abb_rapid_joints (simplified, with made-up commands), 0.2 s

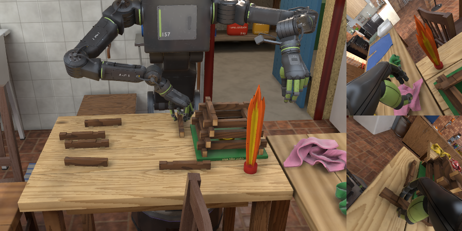R joints 59 37 -94 120 59 -47 -4, 289 0 24, 0 0 -100, 1 100 0, 24, tips 15 27 124, 24 66 125, 6 67 125, -10 40 66, -22 39 60. L joints 81 67 -76 103 65 -68 40, 535 338 222, -1 0 -100, -100 -2 1, 30, tips 15 -24 124, 24 -69 125, 6 -70 125, -10 -40 66, -22 -40 59. Torso joints 444. Base. Camera 1632 -93 733, -89 4 -46, 5 100 -1
T_ROB_R: MoveAbsJ [59.1,36.8,-94.4,120.3,59.5,-46.6,-4.1], v10, fine, tool0;
T_ROB_R: g_MoveTo 24.2;
T_ROB_R: Set_thumb [15.1,27.4,123.9];
T_ROB_R: Set_index [24.0,66.4,125.0];
T_ROB_R: Set_middle [6.2,66.7,125.0];
T_ROB_R: Set_ring [-9.7,40.3,65.8];
T_ROB_R: Set_little [-21.6,38.6,59.7];
T_ROB_L: MoveAbsJ [81.3,66.9,-75.8,103.2,65.2,-67.7,40.2], v10, fine, tool0;
T_ROB_L: g_MoveTo 30.4;
T_ROB_L: Set_thumb [14.8,-24.1,124.3];
T_ROB_L: Set_index [24.0,-69.1,124.8];
T_ROB_L: Set_middle [6.3,-69.9,125.0];
T_ROB_L: Set_ring [-10.1,-39.9,66.1];
T_ROB_L: Set_little [-21.6,-39.5,59.3];
Set_torso [443.7];
Set_base [0.0,0.0,0.0];

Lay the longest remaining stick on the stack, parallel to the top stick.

T_ROB_R: MoveAbsJ [58.7,36.7,-94.6,119.8,59.1,-46.2,-4.3], v30, fine, tool0;
T_ROB_R: g_MoveTo 18.2;
T_ROB_R: Set_thumb [15.1,31.4,123.9];
T_ROB_R: Set_index [24.0,62.4,125.0];
T_ROB_R: Set_middle [6.2,62.7,125.0];
T_ROB_R: Set_ring [-9.7,40.3,66.8];
T_ROB_R: Set_little [-20.6,38.6,59.7];
T_ROB_L: g_MoveTo 30.1;
T_ROB_L: Set_thumb [14.9,-24.8,124.2];
T_ROB_L: Set_index [24.0,-69.2,124.8];
T_ROB_L: Set_ring [-10.2,-40.0,65.5];
T_ROB_L: Set_little [-20.9,-39.6,58.9];
Set_base [0.1,0.1,0.0];
